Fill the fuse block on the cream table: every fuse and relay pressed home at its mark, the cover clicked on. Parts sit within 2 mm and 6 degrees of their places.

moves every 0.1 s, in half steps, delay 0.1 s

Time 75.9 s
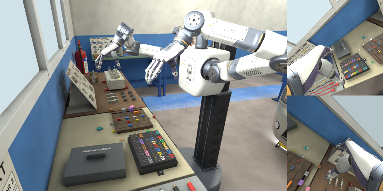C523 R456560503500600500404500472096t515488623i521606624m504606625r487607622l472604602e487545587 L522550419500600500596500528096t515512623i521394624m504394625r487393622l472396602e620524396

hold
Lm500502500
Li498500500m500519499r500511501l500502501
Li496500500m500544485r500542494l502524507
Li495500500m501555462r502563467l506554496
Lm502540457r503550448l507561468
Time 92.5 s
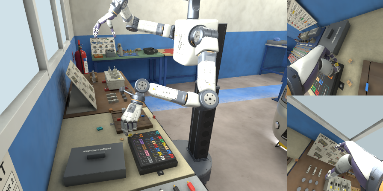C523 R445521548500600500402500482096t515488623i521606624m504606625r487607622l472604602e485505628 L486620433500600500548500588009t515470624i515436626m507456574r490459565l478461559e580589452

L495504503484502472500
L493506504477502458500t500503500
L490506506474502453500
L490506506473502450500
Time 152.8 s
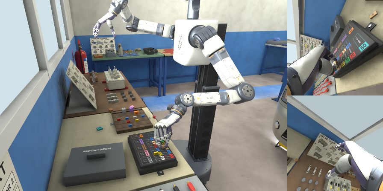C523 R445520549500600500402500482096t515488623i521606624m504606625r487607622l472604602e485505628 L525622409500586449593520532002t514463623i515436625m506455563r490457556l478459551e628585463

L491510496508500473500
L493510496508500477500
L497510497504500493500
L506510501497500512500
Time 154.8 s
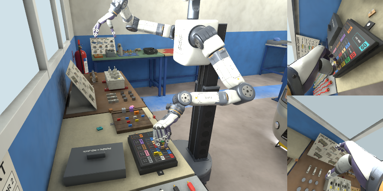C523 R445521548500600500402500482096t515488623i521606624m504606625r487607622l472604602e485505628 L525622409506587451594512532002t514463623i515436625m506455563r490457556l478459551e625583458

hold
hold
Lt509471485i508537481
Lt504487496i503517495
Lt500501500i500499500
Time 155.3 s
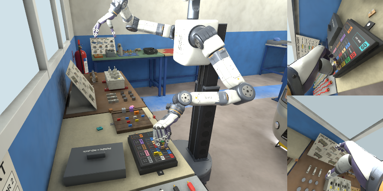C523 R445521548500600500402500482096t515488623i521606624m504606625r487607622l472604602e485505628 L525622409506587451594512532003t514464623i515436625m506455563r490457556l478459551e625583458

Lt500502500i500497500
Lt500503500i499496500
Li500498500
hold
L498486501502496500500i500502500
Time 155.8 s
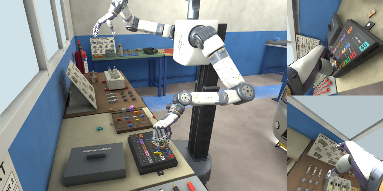C523 R445521548500600500402500482096t515488623i521606624m504606625r487607622l472604602e485505628 L525622409506587451594512532007t513466623i515432625m506455563r490457556l478459551e625583458

L495466505504492501500t501502500i500504500
L478462522510480502500t501505500i500503500m500501503r500501502l500501501
L463474544518466504500t501505501i500501500m500500504r500501504l500501503
L448486564523454508500m500502506r500503505l501503504
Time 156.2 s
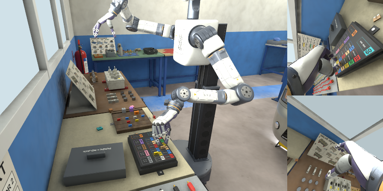C523 R445520548500600500402500482096t515488623i521606624m504606625r487607622l472604602e485505628 L522616412510590456590511542009t514469623i515435625m506456564r490458557l478459552e617588460

L440492572525448508500m500500507r500501506l501501505
L439496576526444512500m500500504
L438498578525442514500m500499504r500500504l500500502
L443506575521444515500r500500502l500500502
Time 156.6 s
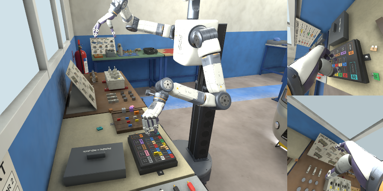C523 R445521548500600500402500482096t515488623i521606624m504606625r487607622l472604602e485505628 L511615428514597478567507574012t515472624i515434625m506457571r490459563l478461557e594600473

L448514570519448517500r500500502e420520557
L457524560514454518500m500500502l501500502e452508530
L466532547512460517500e473500510
L476536533509466514500e483500510
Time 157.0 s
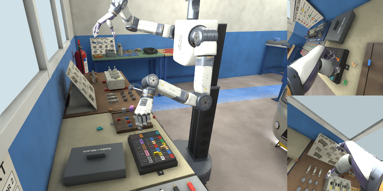C523 R445521548500600500402500482096t515488623i521606624m504606625r487607622l472604602e485505628 L500619442507600495536503593012t515472624i515434625m506457573r490460566l479461559e582603481

L484532523508474510500e492502508
L490522514504484507500e496500499
L494512507501492504500e500498490
Le502498490
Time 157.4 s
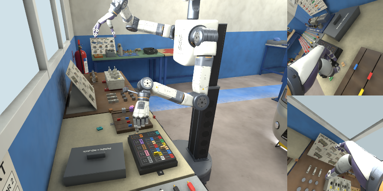C523 R445521548500600500402500482096t515488623i521606624m504606625r487607622l472604602e485505628 L497624447500600500520500598012t515472624i515434625m506457574r490460566l479461559e581603481

hold
hold
hold
hold
L491512502502498500500
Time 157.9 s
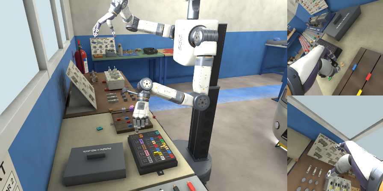C523 R445521548500600500402500482096t515488623i521606624m504606625r487607622l472604602e485505628 L497625447500600499520501598012t515472624i515434625m506457574r490460566l479461559e581603480

L483524502
L483528502500498498500
L489526502500498500500
L498522501500498500500
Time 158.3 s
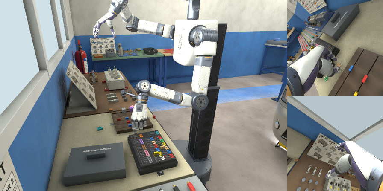C523 R445521548500600500402500482096t515488623i521606624m504606625r487607622l472604602e485505628 L494629447500600500518500598012t515472624i515434625m506457574r490460566l479461559e579603482

L500516500
L500508500
hold
hold
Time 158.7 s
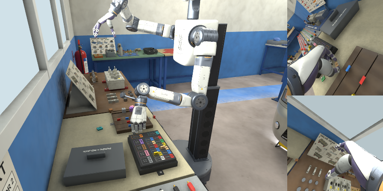C523 R445521548500600500402500482096t515488623i521606624m504606625r487607622l472604602e485505628 L494632447500600500518500598012t515472624i515434625m506457574r490460566l479461559e579603482

Lt500495500i500505500
hold
Li500505500
Lt500496500i501506500
Lt501500500i500502500
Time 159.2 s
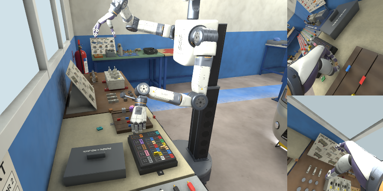C523 R445521548500600500402500482096t515488623i521606624m504606625r487607622l472604602e485505628 L494632447500600500518500598006t515468624i515438626m506457574r490460566l479461559e579603482

Lt501496499i501506498m500500499r500500499l500500499
Lt501493498i501507497m500500497r500500497l500500498
Ll500500497
Lt500492498i501507498m500500497r500500497
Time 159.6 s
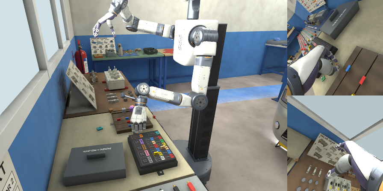C523 R445521548500600500402500482096t515488623i521606624m504606625r487607622l472604602e485505628 L494632447500600500518500598004t515467624i516440625m506457572r490460564l479461558e579603482

L500500500i501506499m500500497r500500497l501499498
L500500500m500500497l501499498
L500500500i501505499m500500497r500499498
L500500500t501496499i501505498m500500497r500499498l500499498
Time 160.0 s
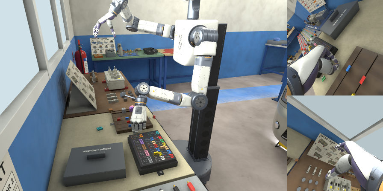C523 R445521548500600500402500482096t515488623i521606624m504606625r487607622l472604602e485505628 L494631448500600500518500598000t515462623i516444625m506456569r490460561l479460555e579603482

L500498500t501494498i501506497m500500497r500499497
L500496500i501506498m500500497l500500498
Lr500499497l500499498
Lm500499498
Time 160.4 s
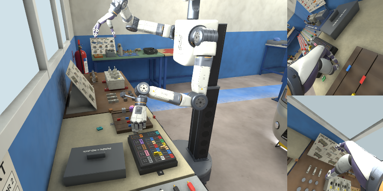C523 R445521548500600500402500482096t515488623i521606624m504606625r487607622l472604602e485505628 L494631448500600500518500598000t515462623i517445624m506456565r490459558l479459553e579603482

Lm500499498l500499499
hold
L500498500
L500486500
L500468500
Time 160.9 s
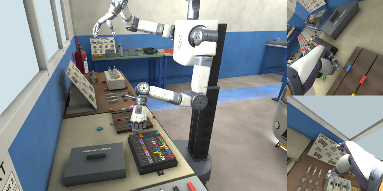C523 R445521548500600500402500482096t515488623i521606624m504606625r487607622l472604602e485505628 L494630448500600500518500598000t515462623i517445625m506455563r490458557l478458551e579603482

L501450496500504500500
L507440489500508500500e496492474
L524440469500510500500e513490462
L542452444500512500500e534490455
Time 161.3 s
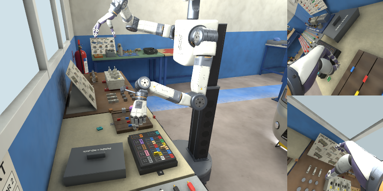C523 R445521548500600500402500482096t515488623i521606624m504606625r487607622l472604602e485505628 L495620446500600500521500598000t515462623i517445625m506455563r490458557l478458551e579602478

L560474420500514500500e557488452
L570490406500514500500e575484452
L575498401500514500500e583480454
L575500401500514500500
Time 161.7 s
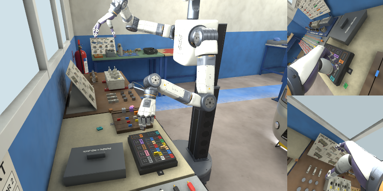C523 R445521548500600500402500482096t515488623i521606624m504606625r487607622l472604602e485505628 L507615429500600500530500595000t515462623i517445625m506455563r490458557l478458551e592598468

L572500404500514500500
L569500410500514500500
L563500418500512500500
L557500427498510501500
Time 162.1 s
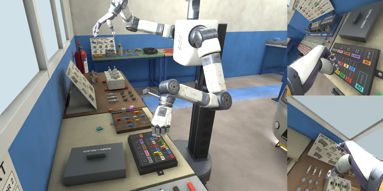C523 R445521548500600500402500482096t515488623i521606624m504606625r487607622l472604602e485505628 L522615410500600501540499592000t515462623i517445625m506455563r490458557l478458551e606593461

L548504436498508501500
L540508446500508500500
L531514458500506500500
L524522471500506500500
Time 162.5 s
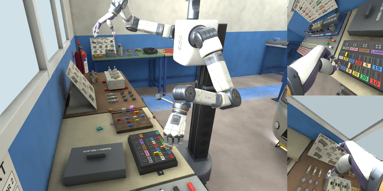C523 R445521548500600500402500482096t515488623i521606624m504606625r487607622l472604602e485505628 L531616397500600500546500589000t515462623i517445625m506455563r490458557l478458551e613590458

L514526485
L503522497t501495498r500499499
L500514502t500498499i500502499m500500502r500500501l501501501
Lt500503500i499496500m500500504r500502506l501501504
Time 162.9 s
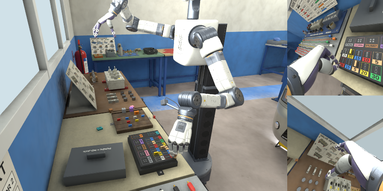C523 R445521548500600500402500482096t515488623i521606624m504606625r487607622l472604602e485505628 L534620394500600501548499588000t515462623i517445624m507455563r490457556l478458551e614590459

Lt500507501i499492501m500502508r500502505l500501505
L500500500t500508501i499492501m500501509r500501507l500501504
Li499495501
L500500500501500502500t500506500i499494500m500500502r500500504l500500502
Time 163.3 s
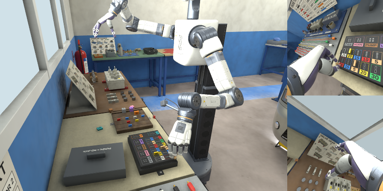C523 R445521548500600500402500482096t515488623i521606624m504606625r487607622l472604602e485505628 L534621394500600500548500588007t515469624i516437625m507457572r490460563l478460556e614590460

L505502497510500519500t500505501m500500501l500500502e516500512
L509506496518498537500
L514508495524496547500
L514508495525496549500l500501501
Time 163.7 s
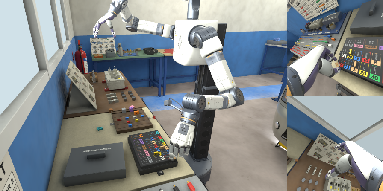C523 R445521548500600500402500482096t515488623i521606624m504606625r487607622l472604602e485505628 L534622394483598509547500588015t515475625i515433625m507457574r490460566l478460559e617591464

L512506493525498549500
L512508495524498547500
L512508495522496546500l501500500
L509508496521496542500
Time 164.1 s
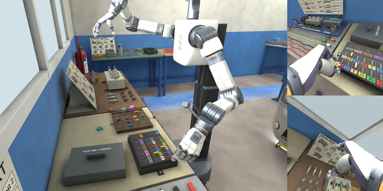C523 R445521548500600500402500482096t515488623i521606624m504606625r487607622l472604602e485505628 L535623394452584525546500589015t515475625i515432625m507457574r490460566l478461559e619592469

L507506498514498528500
L502502499506500516500
L500500500502500507500
hold
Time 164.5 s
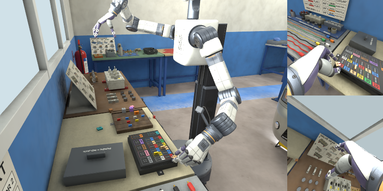C523 R445521548500600500402500482096t515488623i521606624m504606625r487607622l472604602e485505628 L536623393437571531545501589015t515475625i515432625m507457574r490460566l479461559e618593471

L500500500
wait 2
L502504499509500514500
L505508497516502528500
L507512498518504537500
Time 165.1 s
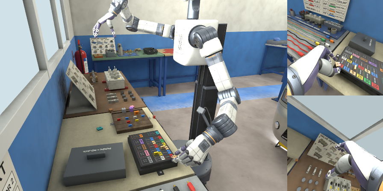C523 R445521548500600500402500482096t515488623i521606624m504606625r487607622l472604602e485505628 L536623393433566534545500589015t515475625i515432625m507457574r490460566l479461559e617594471

L505510497518504535500
L502508499511502523500
Lt500493499i500504500
hold
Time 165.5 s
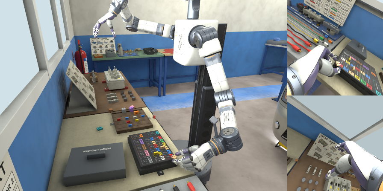C523 R445521548500600500402500482096t515488623i521606624m504606625r487607622l472604602e485505628 L536624393422547541547500588015t515475625i515432625m507457574r490460566l479461559e612596471

Lt500494500i500504500
Lt500497500i500504500
Lt500497500i501505500
Lt500497499i500504499
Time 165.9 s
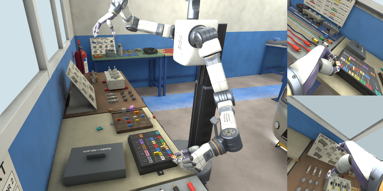C523 R445521548500600500402500482096t515488623i521606624m504606625r487607622l472604602e485505628 L536624393422547541547500588007t515469625i515437626m507457574r490460566l479461559e612596471

Lt501488496i502511496m500500498r500500498l500500498
Lt502481493i503517493m500500497r500500497
Lt502479492i503519493m500500497l501500497
Li503519493m500500497r500500497
